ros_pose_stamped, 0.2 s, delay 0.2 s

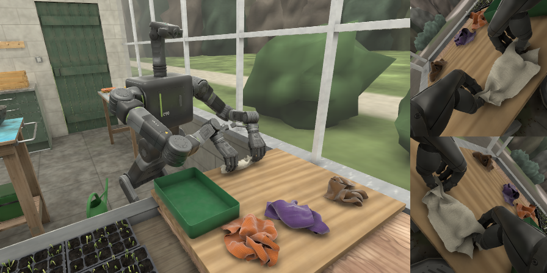R 320 138 800, -1 -1 -100, 100 6 -1, 2, tips 16 40 122, 21 57 124, 4 57 125, -12 54 122, -28 56 109. L 358 286 801, 1 0 -100, -81 59 -1, 2, tips 15 -36 124, 21 -53 125, 4 -53 125, -13 -49 122, -28 -51 109. Base. Camera 983 -700 1379, -66 66 -36, 72 69 -4
right_pose: {position: {x: 0.3195, y: 0.1380, z: 0.8000}, orientation: {x: -0.686, y: -0.727, z: 0.006, w: 0.001}}
right_gripper: {position: 0.0018}
right_thumb: {thumb_x: 0.0160, thumb_y: 0.0401, thumb_z: 0.1225}
right_index: {index_x: 0.0209, index_y: 0.0572, index_z: 0.1244}
right_middle: {middle_x: 0.0041, middle_y: 0.0566, middle_z: 0.1248}
right_ring: {ring_x: -0.0125, ring_y: 0.0539, ring_z: 0.1219}
right_little: {little_x: -0.0280, little_y: 0.0559, little_z: 0.1093}
left_pose: {position: {x: 0.3579, y: 0.2862, z: 0.8012}, orientation: {x: -0.451, y: 0.892, z: -0.003, w: 0.001}}
left_gripper: {position: 0.0020}
left_thumb: {thumb_x: 0.0152, thumb_y: -0.0359, thumb_z: 0.1235}
left_index: {index_x: 0.0205, index_y: -0.0527, index_z: 0.1248}
left_middle: {middle_x: 0.0039, middle_y: -0.0531, middle_z: 0.1251}
left_ring: {ring_x: -0.0128, ring_y: -0.0486, ring_z: 0.1217}
left_little: {little_x: -0.0281, little_y: -0.0507, little_z: 0.1092}
base: {forward: 0.0000, left: 0.0000, turn_left: 0.000}

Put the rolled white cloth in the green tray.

right_pose: {position: {x: 0.3214, y: 0.1382, z: 0.8123}, orientation: {x: -0.686, y: -0.727, z: 0.006, w: 0.001}}
right_gripper: {position: 0.0000}
right_thumb: {thumb_x: 0.0160, thumb_y: 0.0424, thumb_z: 0.1218}
right_index: {index_x: 0.0209, index_y: 0.0547, index_z: 0.1237}
right_middle: {middle_x: 0.0041, middle_y: 0.0553, middle_z: 0.1247}
right_ring: {ring_x: -0.0125, ring_y: 0.0534, ring_z: 0.1219}
right_little: {little_x: -0.0279, little_y: 0.0553, little_z: 0.1093}
left_pose: {position: {x: 0.3595, y: 0.2856, z: 0.8136}, orientation: {x: -0.451, y: 0.892, z: -0.003, w: 0.001}}
left_gripper: {position: 0.0004}
left_thumb: {thumb_x: 0.0162, thumb_y: -0.0412, thumb_z: 0.1217}
left_index: {index_x: 0.0205, index_y: -0.0481, index_z: 0.1238}
left_middle: {middle_x: 0.0039, middle_y: -0.0505, middle_z: 0.1240}
left_ring: {ring_x: -0.0128, ring_y: -0.0475, ring_z: 0.1217}
left_little: {little_x: -0.0280, little_y: -0.0493, little_z: 0.1091}
